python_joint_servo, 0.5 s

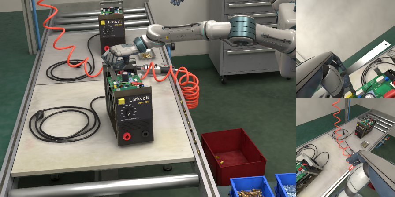R joints 146 33 66 87 86 101 -100, 548 -72 1251, 11 58 -81, 59 -70 -41, 93, tips 15 -10 122, 21 103 119, 4 105 123, -13 105 119, -28 101 98. L joints 119 32 47 69 43 50 -109, 794 274 1067, 44 14 -88, -82 -32 -47, 0, tips 18 -33 105, 18 -61 104, 7 -33 73, -8 -29 66, -17 -31 58. Torso joints 787. Camera 387 2004 1802, 14 -89 -44, -99 -13 -4
right.servo_j([2.556, 0.581, 1.147, 1.515, 1.495, 1.754, -1.738])
right.gripper.move(0.093)
right.move_thumb(0.015, -0.010, 0.122)
right.move_index(0.021, 0.103, 0.119)
right.move_middle(0.004, 0.105, 0.123)
right.move_ring(-0.013, 0.105, 0.119)
right.move_little(-0.028, 0.101, 0.098)
left.servo_j([2.085, 0.552, 0.827, 1.212, 0.748, 0.879, -1.906])
left.gripper.move(0.000)
left.move_thumb(0.018, -0.033, 0.105)
left.move_index(0.018, -0.061, 0.104)
left.move_middle(0.007, -0.033, 0.073)
left.move_ring(-0.008, -0.029, 0.066)
left.move_little(-0.017, -0.031, 0.058)
torso.move(0.787)

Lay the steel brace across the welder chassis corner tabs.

left.servo_j([2.068, 0.550, 0.824, 1.203, 0.729, 0.866, -1.882])
left.move_thumb(0.018, -0.037, 0.102)
left.move_index(0.019, -0.058, 0.103)
left.move_ring(-0.009, -0.029, 0.064)
left.move_little(-0.016, -0.031, 0.059)
